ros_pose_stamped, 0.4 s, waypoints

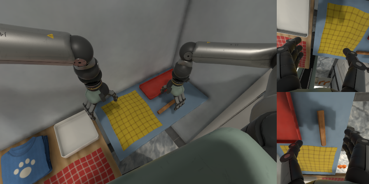R 432 -363 104, 2 2 -100, -97 -26 -3, 110, tips 0 -65 146, 23 63 147, 0 63 147, -23 63 147. L 464 0 207, 0 0 -100, 29 -96 0, 109, tips 0 65 145, 23 -62 147, 0 -62 147, -23 -62 147. Base. Head -23 52. Camera 124 -32 704, 56 -24 -79, -39 -92 0
right_pose: {position: {x: 0.4325, y: -0.3633, z: 0.1036}, orientation: {x: -0.793, y: 0.610, z: -0.005, w: 0.013}}
right_gripper: {position: 0.1098}
right_thumb: {thumb_x: 0.0000, thumb_y: -0.0649, thumb_z: 0.1456}
right_index: {index_x: 0.0230, index_y: 0.0626, index_z: 0.1471}
right_middle: {middle_x: 0.0000, middle_y: 0.0626, middle_z: 0.1471}
right_ring: {ring_x: -0.0230, ring_y: 0.0626, ring_z: 0.1471}
left_pose: {position: {x: 0.4636, y: -0.0001, z: 0.2069}, orientation: {x: -0.989, y: -0.147, z: 0.002, w: 0.001}}
left_gripper: {position: 0.1094}
left_thumb: {thumb_x: 0.0000, thumb_y: 0.0647, thumb_z: 0.1454}
left_index: {index_x: 0.0230, index_y: -0.0624, index_z: 0.1469}
left_middle: {middle_x: 0.0000, middle_y: -0.0624, middle_z: 0.1469}
left_ring: {ring_x: -0.0230, ring_y: -0.0624, ring_z: 0.1469}
base: {forward: 0.0000, left: 0.0000, turn_left: 0.000}
head: {pan: -0.400, tilt: 0.911}

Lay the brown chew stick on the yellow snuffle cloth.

right_pose: {position: {x: 0.4331, y: -0.3636, z: 0.0902}, orientation: {x: -0.793, y: 0.610, z: -0.008, w: 0.014}}
right_gripper: {position: 0.0846}
right_thumb: {thumb_x: 0.0000, thumb_y: -0.0549, thumb_z: 0.1452}
right_index: {index_x: 0.0230, index_y: 0.0450, index_z: 0.1464}
right_middle: {middle_x: 0.0000, middle_y: 0.0449, middle_z: 0.1464}
right_ring: {ring_x: -0.0230, ring_y: 0.0449, ring_z: 0.1464}
left_pose: {position: {x: 0.4345, y: 0.0181, z: 0.1719}, orientation: {x: -0.937, y: -0.349, z: -0.001, w: 0.000}}
left_gripper: {position: 0.0839}
left_thumb: {thumb_x: 0.0000, thumb_y: 0.0542, thumb_z: 0.1456}
left_index: {index_x: 0.0230, index_y: -0.0451, index_z: 0.1469}
left_middle: {middle_x: 0.0000, middle_y: -0.0451, middle_z: 0.1469}
left_ring: {ring_x: -0.0230, ring_y: -0.0451, ring_z: 0.1469}
base: {forward: -0.0002, left: -0.0002, turn_left: 0.000}
